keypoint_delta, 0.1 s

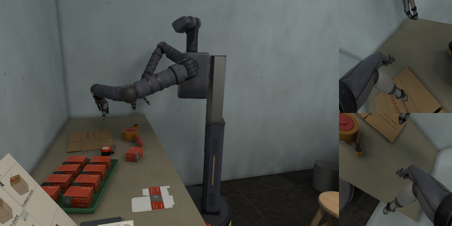R -210 374 1678, 28 96 9, -92 29 -27, 96, tips 15 -12 123, 21 106 124, 4 106 125, -13 107 122, -28 104 102. L -423 386 1442, 0 100 7, 8 7 -99, 96, tips 15 12 123, 21 -106 124, 4 -106 125, -13 -107 122, -28 -104 102. Base. Camera 1320, 0 25 97, 100 -1 0

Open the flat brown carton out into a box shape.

R501500500500500501500499501 L501499500500501501500501501 B514501552
